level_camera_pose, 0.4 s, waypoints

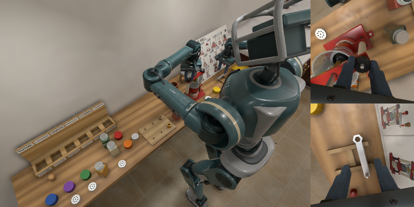R 451 826 1011, 0 100 0, -61 1 79, 43. L 170 701 791, 0 100 0, -100 0 3, 27. Base. Camera 905, -3 76 65, 100 4 0
R613706503500600500439501579043 L543675448500600500400500503027 B500500500

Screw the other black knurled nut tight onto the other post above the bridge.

L543676448500600500400500508037 B500501500
